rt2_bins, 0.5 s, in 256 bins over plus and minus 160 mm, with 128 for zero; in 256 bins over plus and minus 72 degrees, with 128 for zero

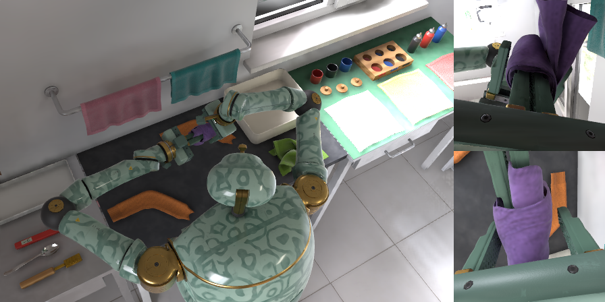R 456 -95 294, 37 23 -90, 91 12 41, 66. L 446 -73 301, 12 -99 -9, 94 9 33, 3. Base. Camera -289 329 1451, 46 -32 -83, -49 -87 6

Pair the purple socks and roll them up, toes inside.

0 117 123 155 133 130 130 88 128 128 128 128 128 128 247 128 128 128
